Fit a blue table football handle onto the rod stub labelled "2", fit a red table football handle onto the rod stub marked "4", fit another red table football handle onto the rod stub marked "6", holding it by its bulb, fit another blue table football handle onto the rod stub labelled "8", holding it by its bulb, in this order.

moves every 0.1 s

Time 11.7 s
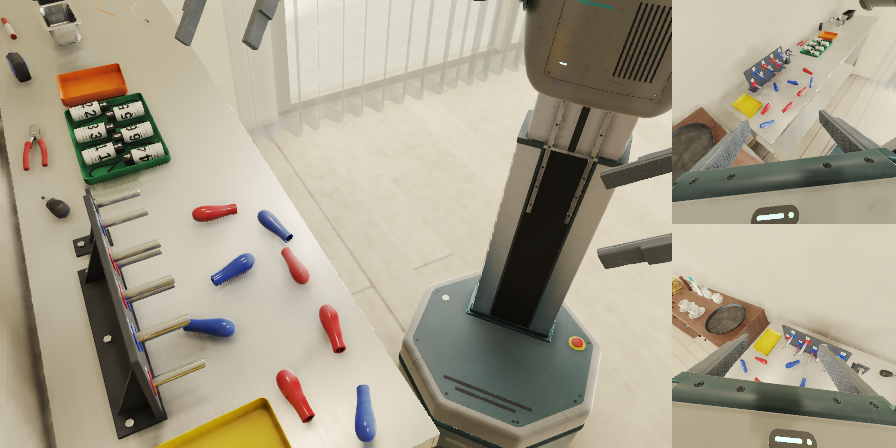C546 R458603435469560427421526555128e466621544 L578623372425561525532501595128e687643356

R502499501500500500487 L502499501
R501508497502503500500
R499523492505507498482
R497540485508512497500
R496553480510516496482
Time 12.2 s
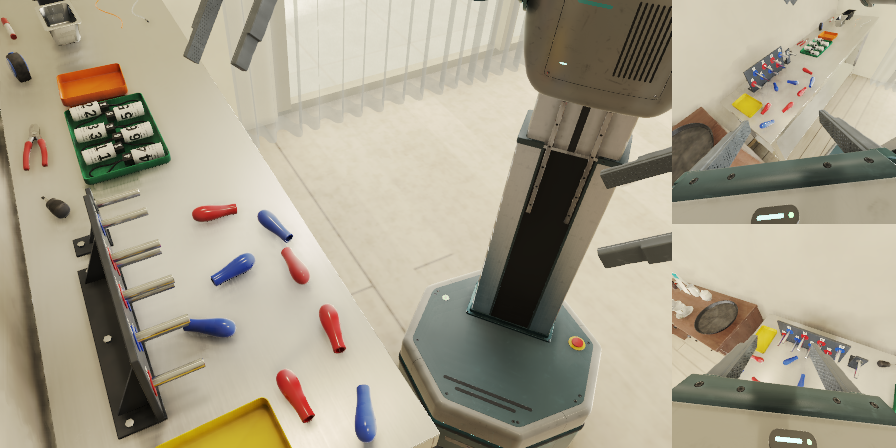C546 R457612432465565433427525563083e465618544 L578623372425561525532501595128e688643356

R496561478512518495500
R497564477512519494482
R497565477512520493500
R497565477511520492497e488408451
R497565477511520491500e490414435
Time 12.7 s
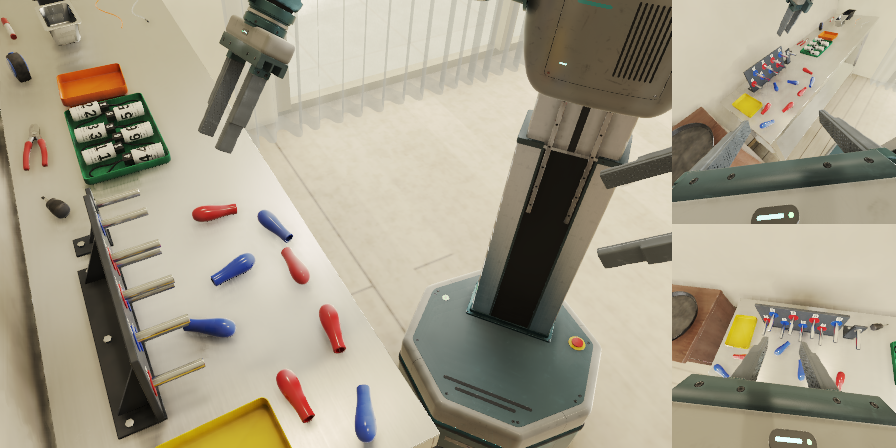C546 R454638422456579457450518585058e460590535 L578623372425561525532501595128e687643356

R499565476510520490500e493430421
R499565475509520490500e496449413
R500565475509520490500e498468411
R500565475508520489500
R501564475508519488500e505491413
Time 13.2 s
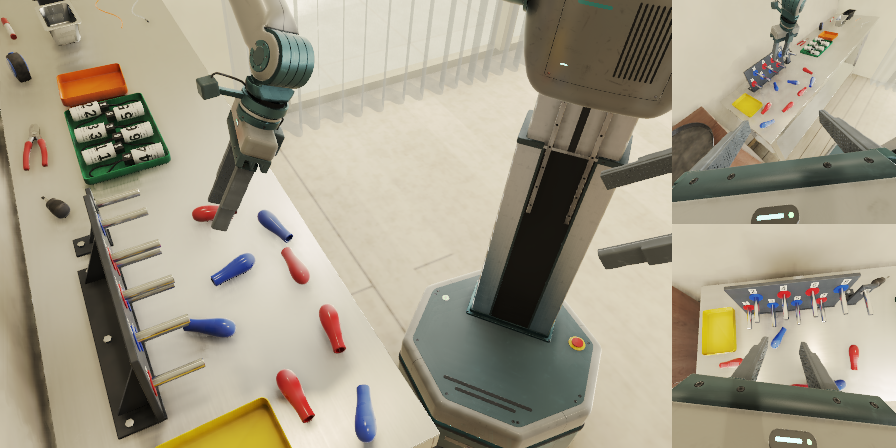C546 R453666412459589482479510597058e458569501 L578623372425561525532501595128e687643356

R501565476507519487500e512491411 L501499501
R500564476506519487500e514499416
R499562477505520488500
R500559480504519488500e512524436
R500556483503516489500e521514432
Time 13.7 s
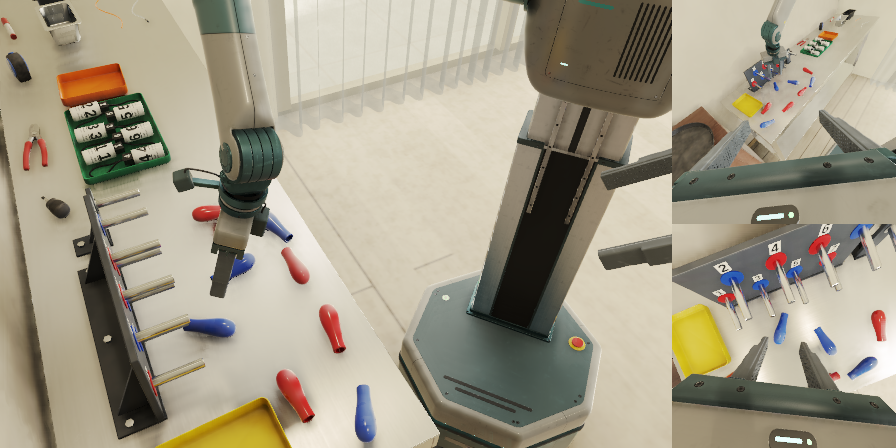C546 R452690403472596499505502600058e463571469 L578623372425561525532501595128e687643356

R499548488502512492500e533498426
R498533492500507495500e536490432
R498516495e526492456
Re513497479
hold
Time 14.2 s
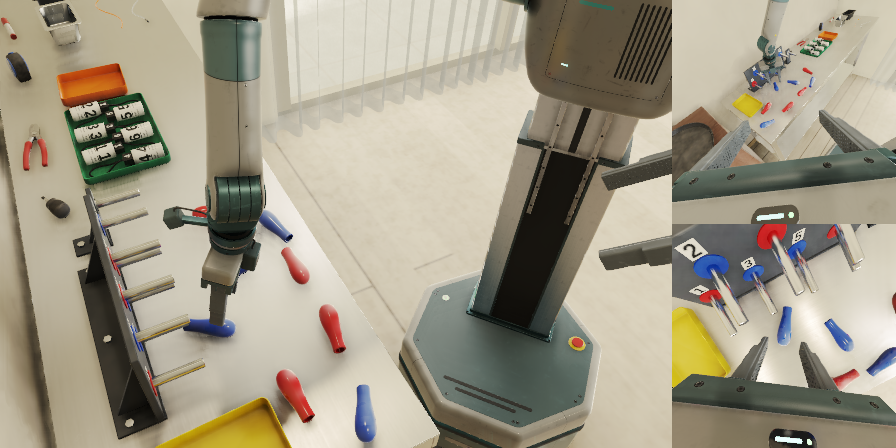C546 R452704399480598503516500599058e474569447 L578623372425561525532501595128e687643356

hold
hold
hold
hold
hold
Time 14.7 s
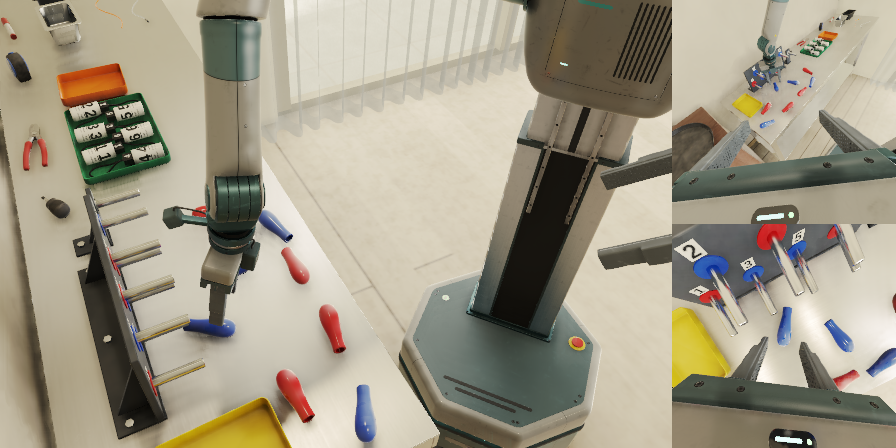C546 R452704399480598503516500599058e474569446 L578623372425561525532501595128e687643356

R502497501
hold
R502498501
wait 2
R500501502
hold
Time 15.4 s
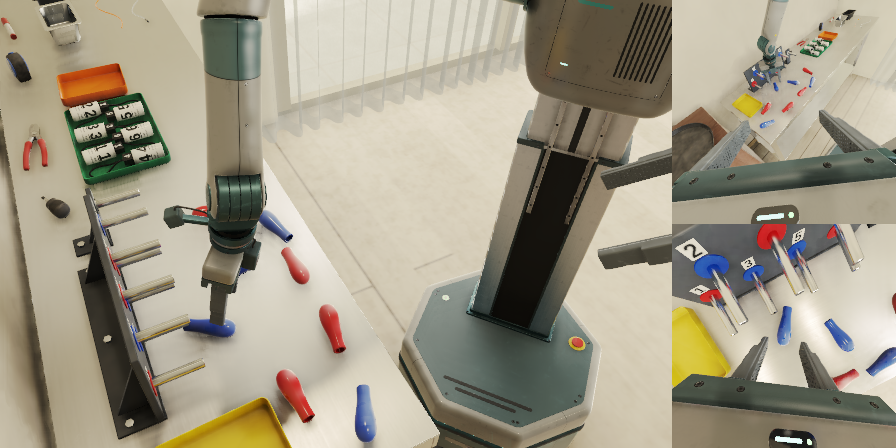C546 R452704399480598503516500599058e474568446 L578623372425561525532501595128e687643356

hold
hold
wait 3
L501500501
Re500504500 L501502501e499504500
Re500505501 L501505501e499507500
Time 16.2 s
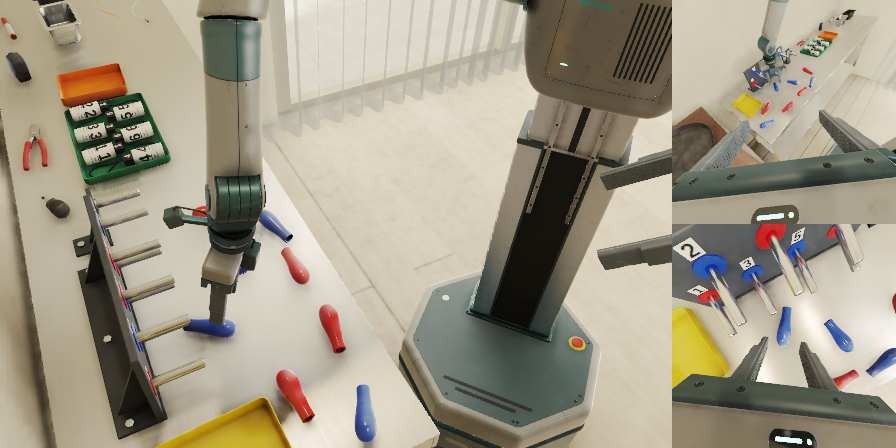C546 R452705399480598503516500599058e474569446 L578624372425561525532501595128e688643356

Re500506503 L501508501e499510500
R501498501e500506504 L501510501e499512500
Re500507505 L501513501e499515500
R501498501e500508506 L501515501e499517500
R501498501e500509507 L501518501e499519500
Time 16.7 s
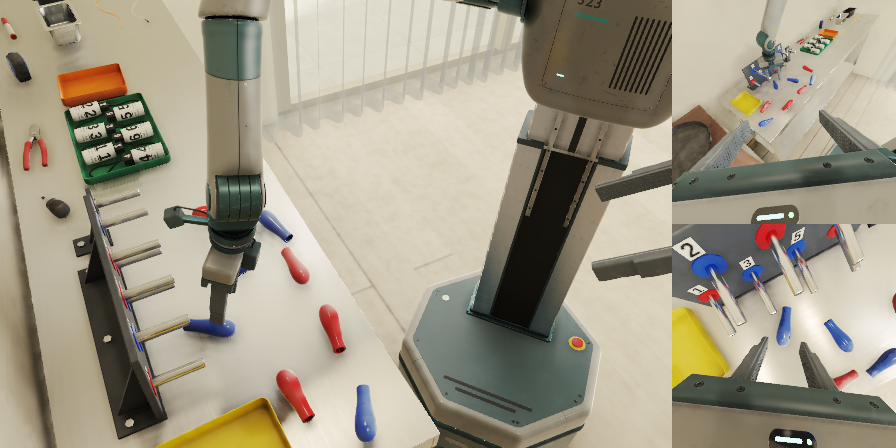C546 R452705400480598503516500599058e474570449 L578629372425561525532501595128e687648356

Re500509507 L501519501e499521500
Re500511508 L501522501e499524500
Re501511509 L502523501e499525500
Re501513509 L501525501e499527500
Re501513509 L501526501e500528500
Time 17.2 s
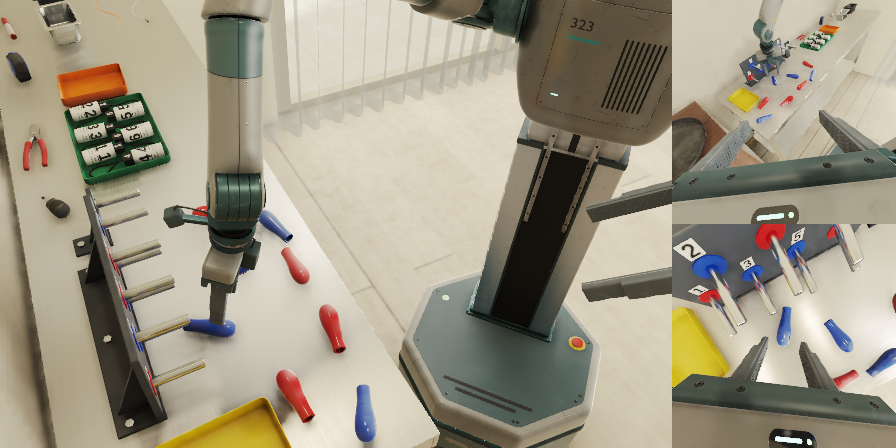C546 R452705400480598503516500599058e474573453 L578639372425561525532501595128e687658356

Re501513509 L501527501e500528501
Re501513509 L501528501e501529502
Re502513508 L501528501e501529502
Re502514508 L501529501e501529502
Re502514508 L501528501e500528501
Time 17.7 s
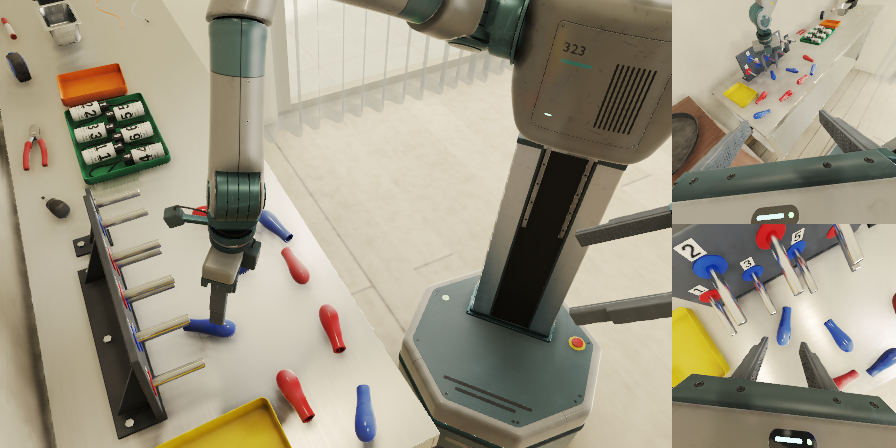C546 R452704400480598503516500599058e475577457 L578651372425561525532501595128e688670356

Re502515508 L501525501e500526500
Re502515508 L501524501e499526500
Re502515508 L501523501e499525500
Re503515507 L501523501e499525500
Re503516507 L501522501e499525499
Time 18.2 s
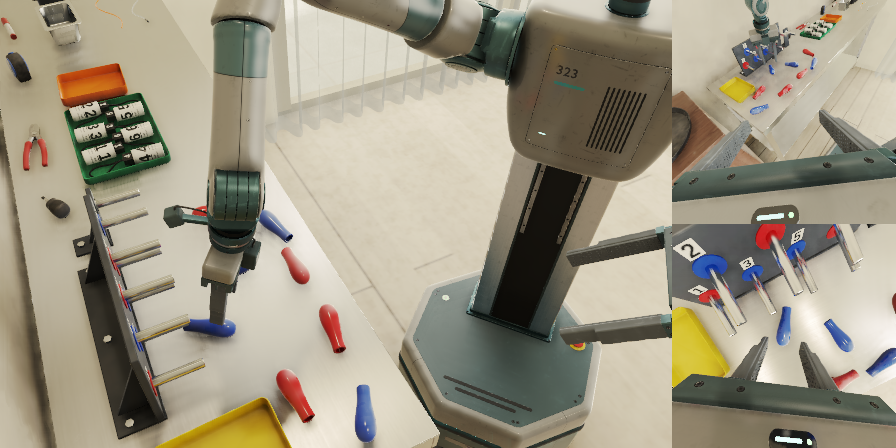C546 R452704400480598503516500599058e476583462 L578662372425561525532501595128e688680356

Re503517507 L501522501e498525499
Re503517507 L501520501e498524498
Re503516506 L501518501e498522498
Re502514504 L501516501e499518499
Re502511502 L501514501e499516500
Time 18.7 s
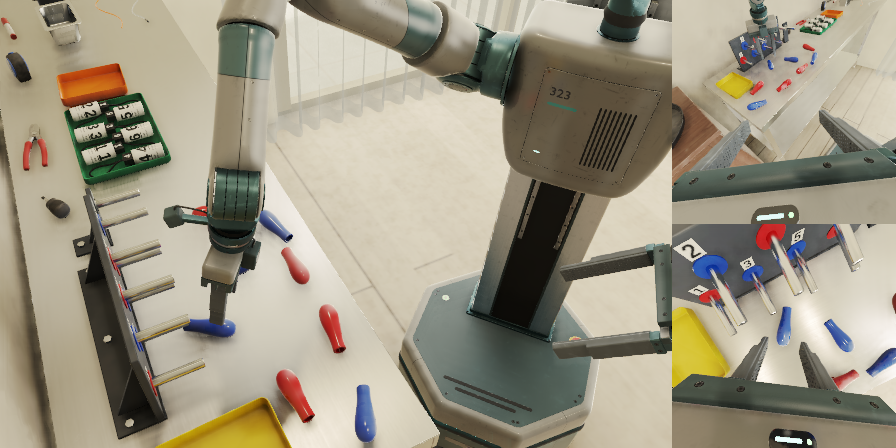C546 R452704400480598503516500599058e477588466 L578670372425561525532501595128e687689356

R501500501e501509500 L501511501e500513501
Re501508499 L501509500e500510501
L501506500e500507500
hold
L501501501
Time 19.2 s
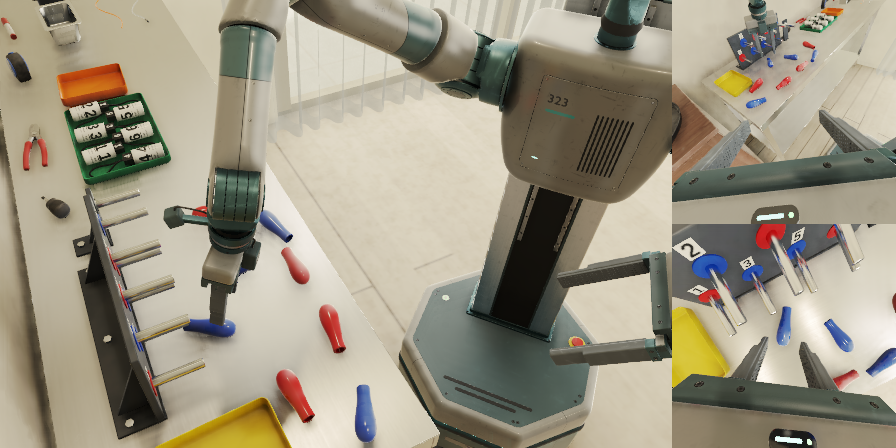C546 R452705400480598503516500599058e477590468 L578673372425561525532501595128e687693356

hold
hold
R497513501e490516498
R493527502500500501500e481531500
R490541503e476542499
R488546503e480540494
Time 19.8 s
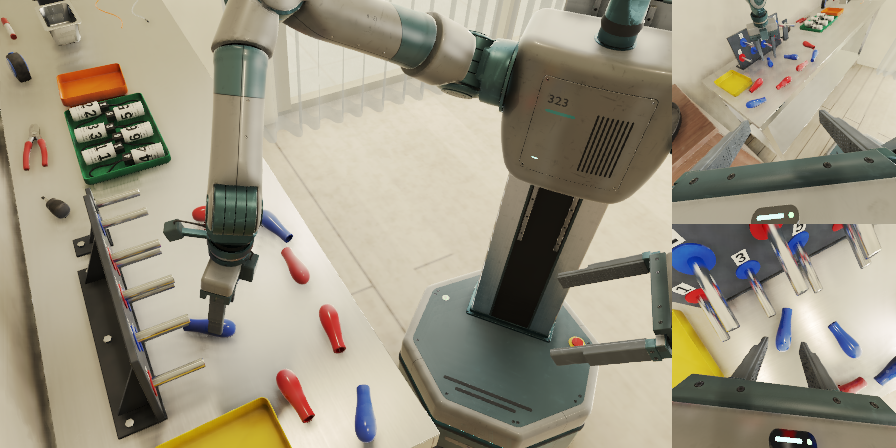C546 R449714400479598503516500599058e473598468 L578673372425561525532501595128e688693356

R490541502500499500500
R494532502
R497519501
hold
hold
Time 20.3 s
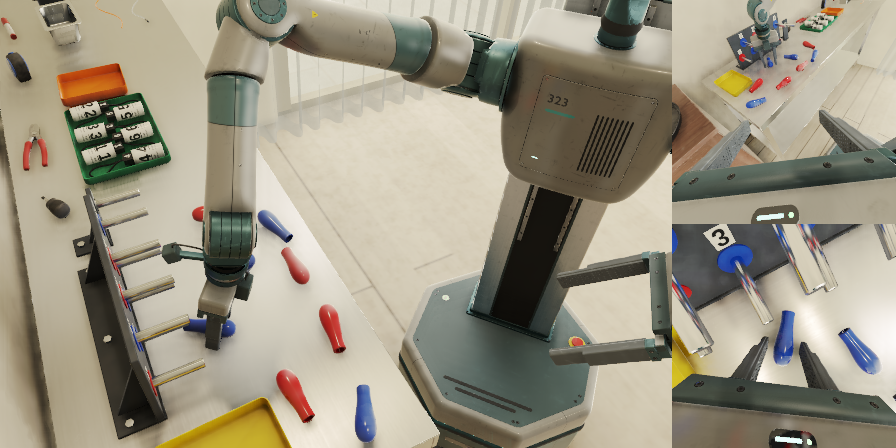C546 R447724400479598503515500599058e469606465 L578673372425561525532501595128e688693356

R501499501500500500460
R501499501500500500460
R501499501500500500460
hold
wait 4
R508490504499497501500
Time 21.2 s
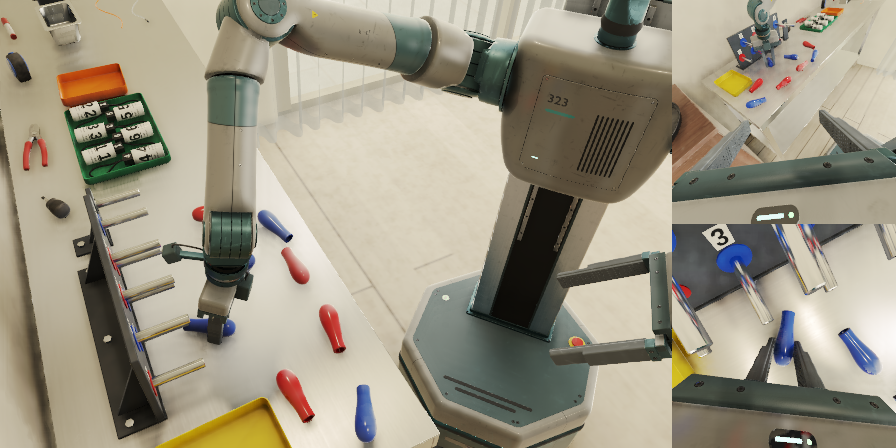C546 R447725400479598503515500599034e469606465 L578673372425561525532501595128e688693356

R515482507499493502500
R524474509499487502500
R529471510499482503500e500484525
R531469507498478503500e496490530
R531468503498477503500e497491529
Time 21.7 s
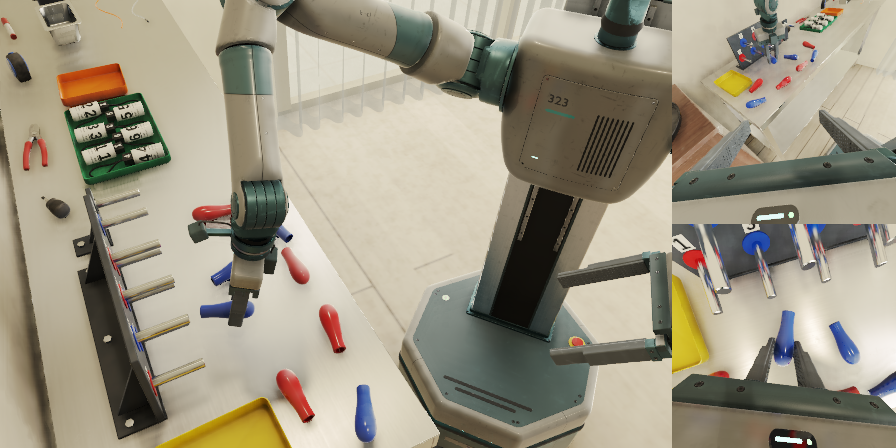C546 R457714403475597496493502600034e470599474 L578673372425561525532501595128e688693356

R527465497498477503500
R523463491498477503500
R515461484497477503500
R506463480497478502500
R495472479498483501500
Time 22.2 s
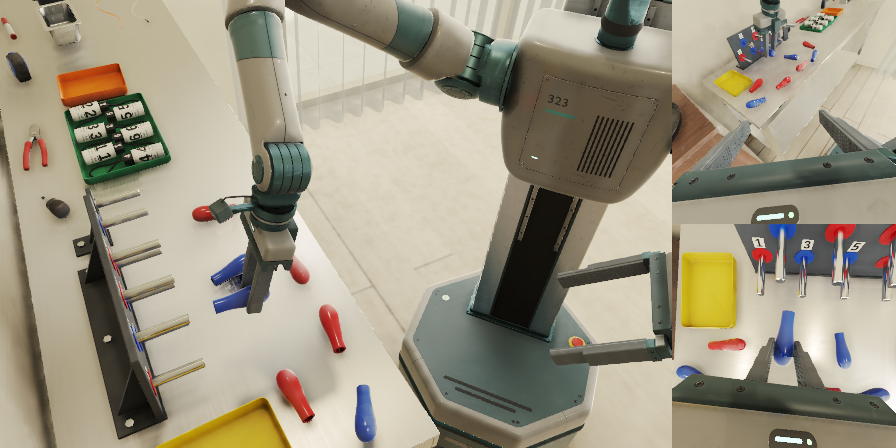C546 R463699398475596484461505592034e471594483 L578673372425561525532501595128e687693356

R487482482498490501500
R487491487499495500500
hold
R498498499
R500498501499500501500
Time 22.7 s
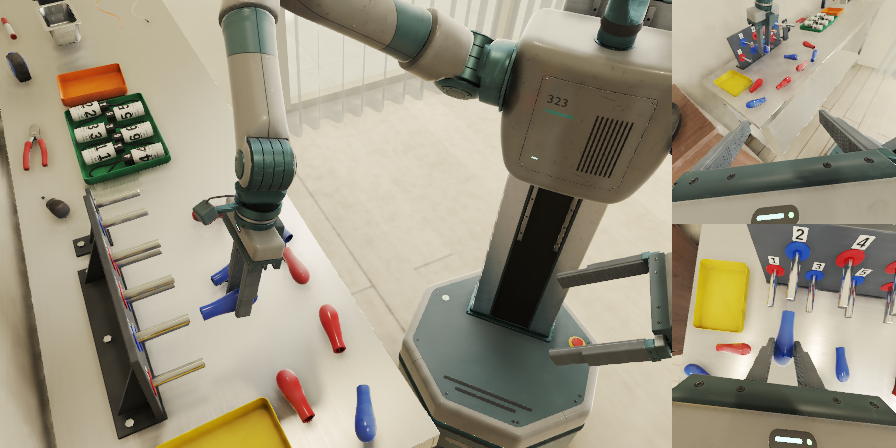C546 R460697394476595482455506589034e470595483 L578673372425561525532501595128e687693356

hold
hold
hold
R496499498
R491498496
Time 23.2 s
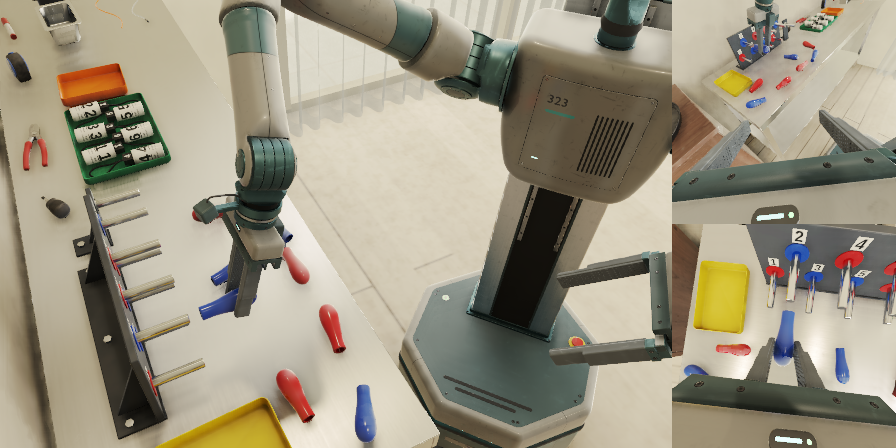C546 R459696394476595481455506589034e470595483 L578673372425561525532501595128e688693356

R488498494
R489498495
R490498495
R492498496
hold
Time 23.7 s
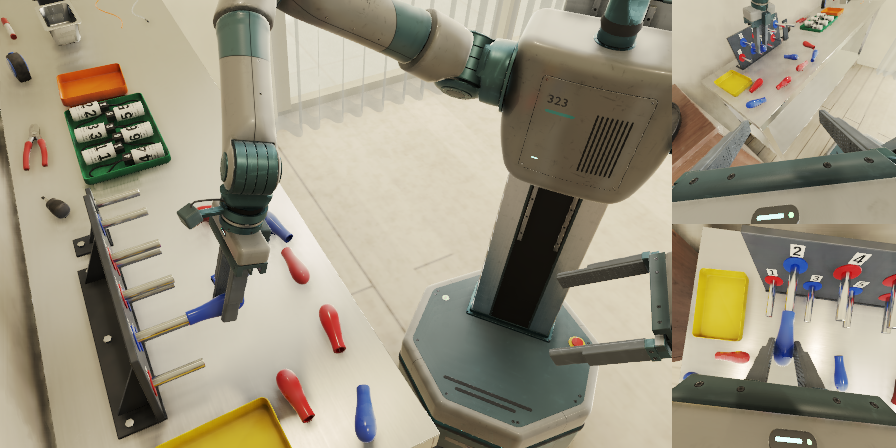C546 R455696391476595481455506589034e470596482 L578673372425561525532501595128e688693356

R497499499
hold
hold
hold
R495498498
R488498494
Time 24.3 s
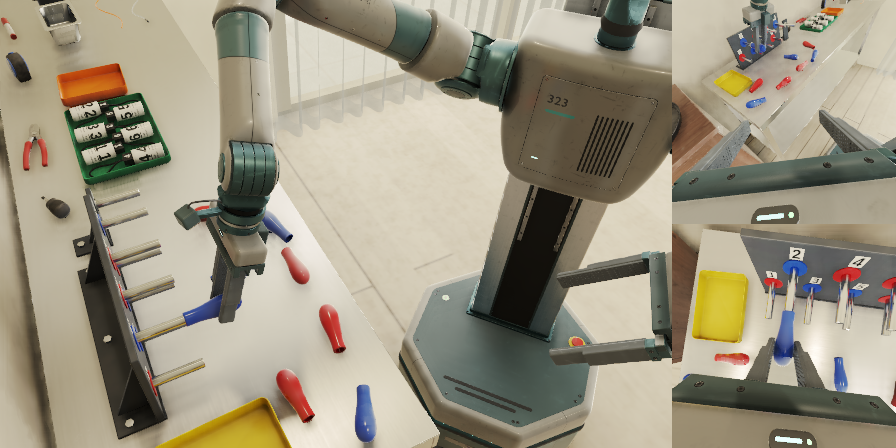C546 R453696391476595481455506589034e470596481 L578673372425561525532501595128e688693356

R483498492
R481499491
R480499490
R479498490
R478498490
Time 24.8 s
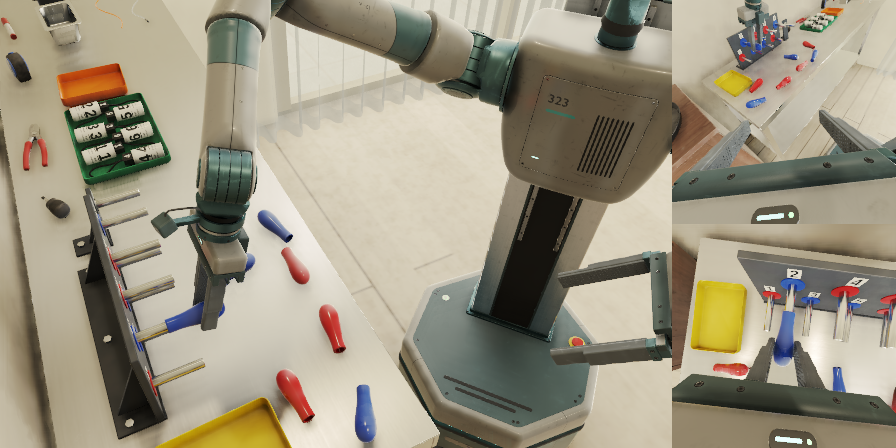C546 R447696387477596482455506589035e469599478 L579673372425561525532501595128e688693356

R476498489
R477499490
R481499492
R487499495
hold
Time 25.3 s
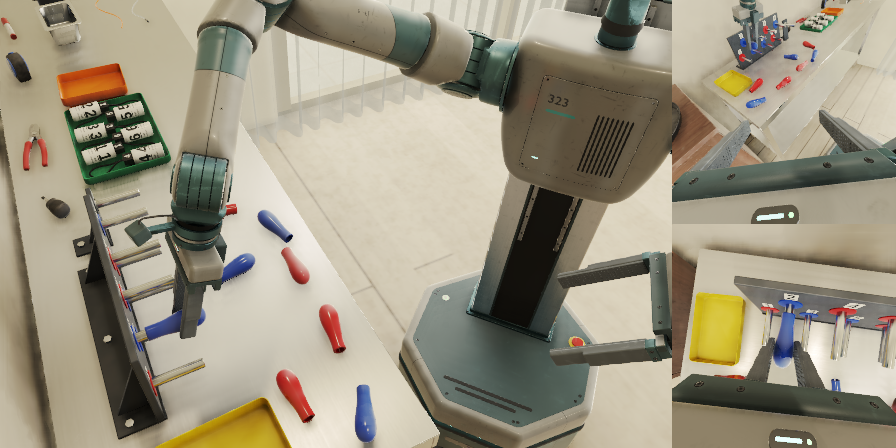C546 R439696383477595481455506589034e468602475 L578673372425561525532501595128e687693356

hold
hold
hold
R499498501
R500498502
R501498502
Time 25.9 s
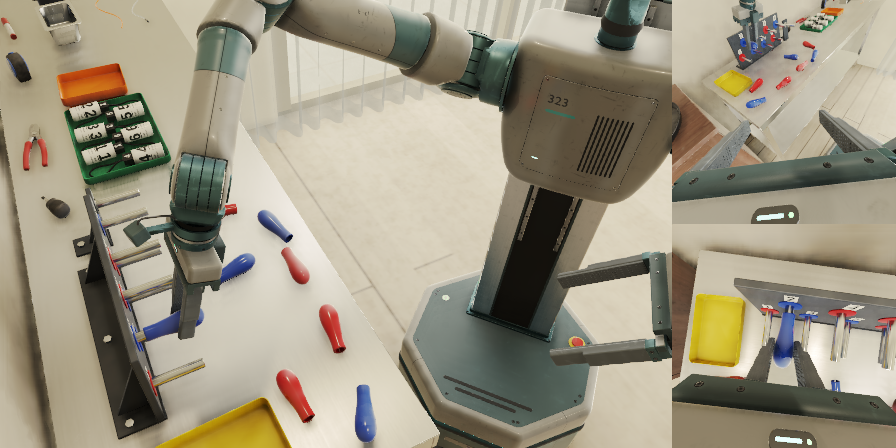C546 R439696383476595481455506589034e468602475 L578673372425561525532501595128e687693356

hold
hold
hold
R501499502500500500524
hold
hold
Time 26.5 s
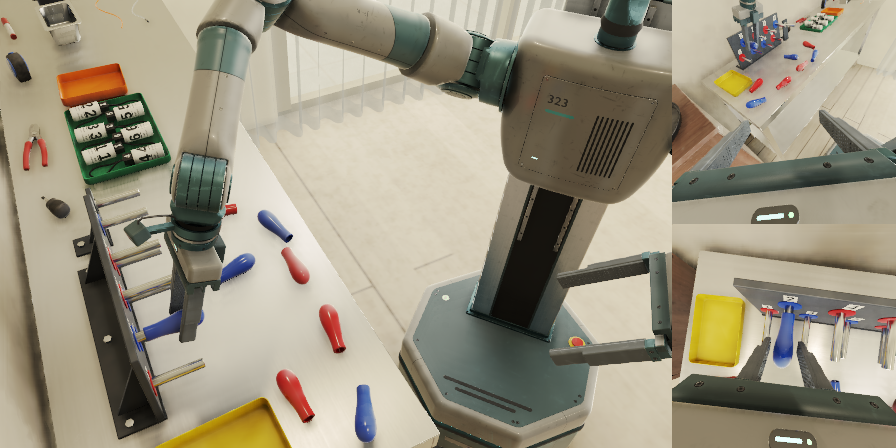C546 R439696383476595481455506589059e468601475 L578673372425561525532501595128e687693356

hold
R508495504e500499501
R519487509e501493507
R529483514500497500500e502489515
R535483517501491500500e501489519
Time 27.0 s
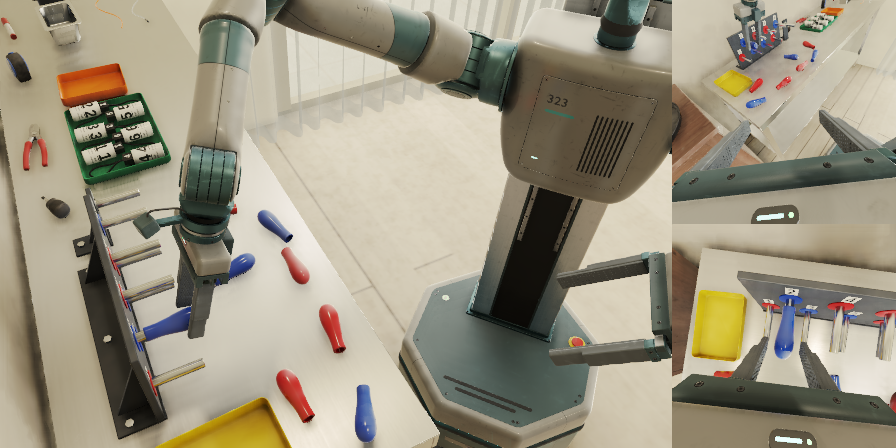C546 R442694385476595481455506589058e469599478 L578673372425561525532501595128e688693356

R537487517502485499500e499494520
R535491515502480499500
R534495514502478499500
R533498514503477499500
R533500513503476499500
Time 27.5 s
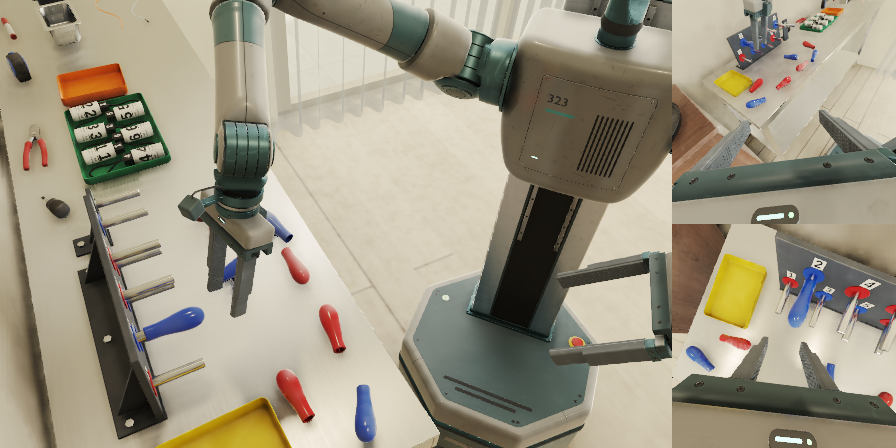C546 R457690392482596478433504574058e468597488 L578673372425561525532501595128e688693356

R533501513503476499500
R533503513503476499500
R533503513502476499500
R533505513502476499500
R532506513502476500500
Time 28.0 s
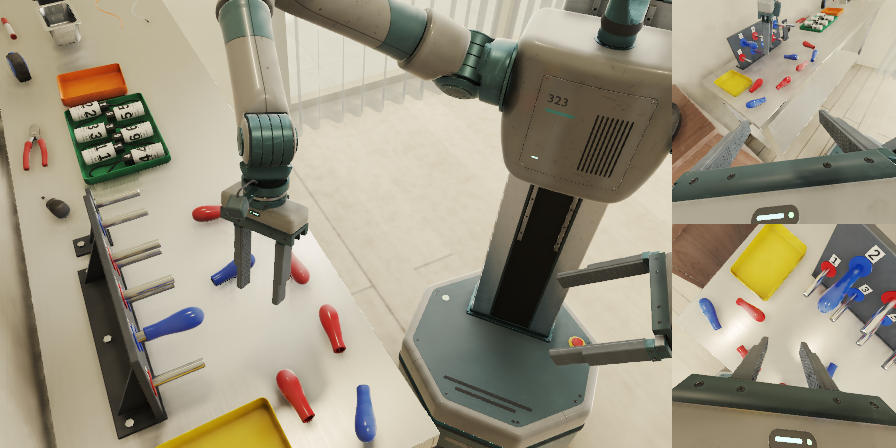C546 R471692397491597477411503546058e466599493 L578673372425561525532501595128e688693356

R532508513503476500500e496509502
R532509512503476500500
R532511512503476500500
R531512511502476500500
R530513511502476501500
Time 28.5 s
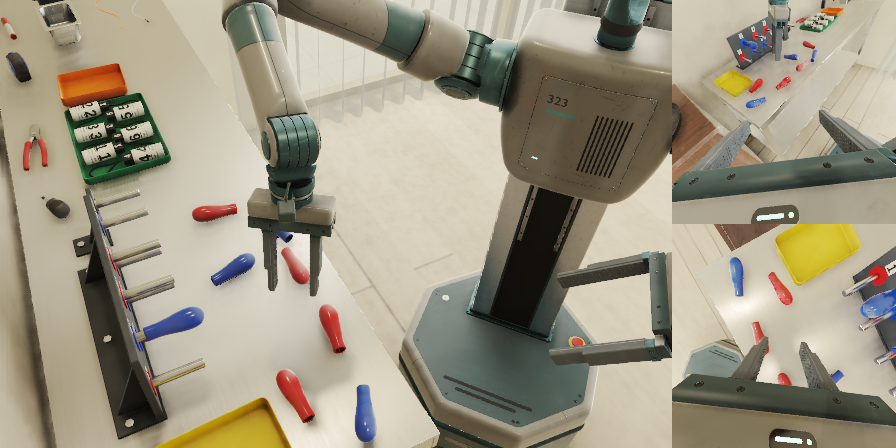C546 R483696402498598479401501513058e465602494 L578673372425561525532501595128e687693356

R529515511502476501500
R528517510503477501500
R526520509503477501500
R522521506502479501500
R517522504501483500500
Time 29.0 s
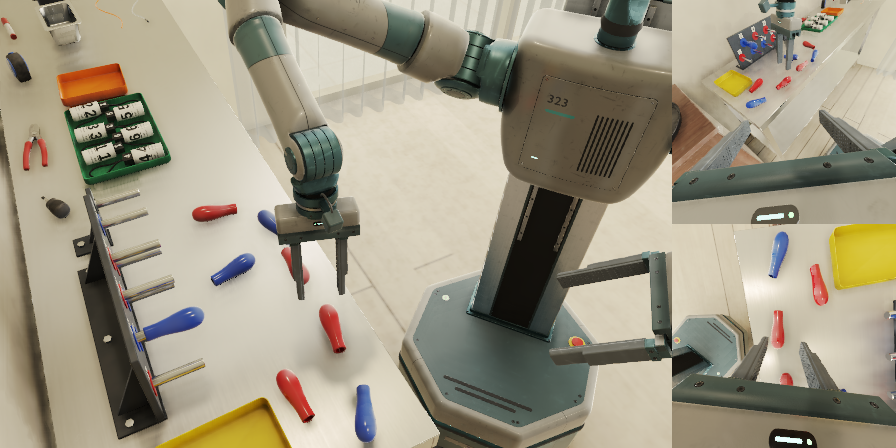C546 R494704405503598483402499480058e464604491 L578673372425561525532501595128e687693356

R511518502501489500500
hold
hold
R502500501
hold
hold
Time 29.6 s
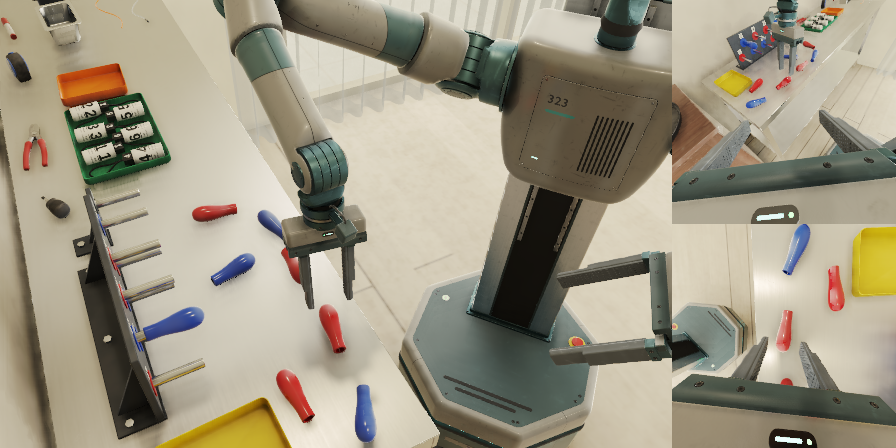C546 R497709406505599484405500470058e464606488 L578673372425561525532501595128e687693356

R500510501e497508495
R500521500500501500500
R500532498
R501536496
R502533496
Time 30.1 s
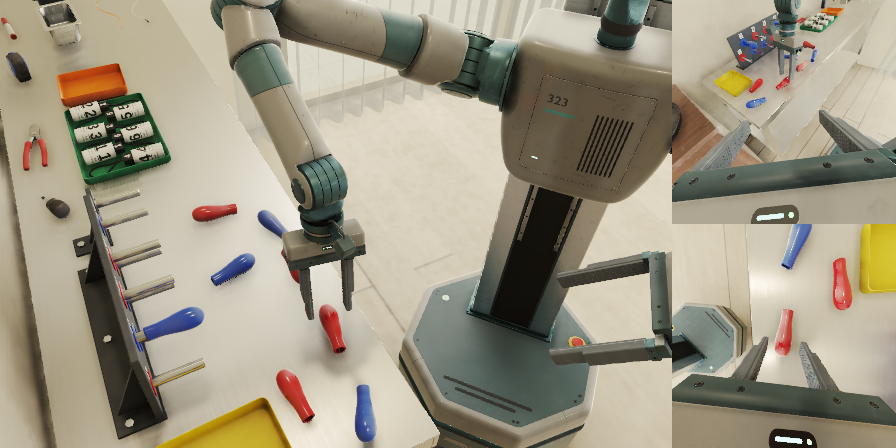C546 R497718405505599484404500471058e463609484 L578673372425561525532501595128e688693356

R502526497
R502515498
hold
hold
R501499500499500500460
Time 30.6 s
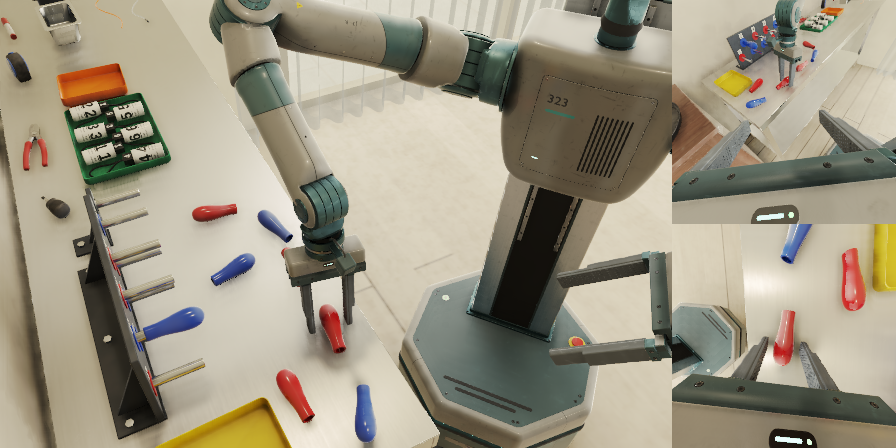C546 R497725404505599484404500471058e463612479 L578673372425561525532501595128e687693356

R501499501499500500460
R501499501500500500460
R501499501500500500466
hold
hold
R497488502500504500500
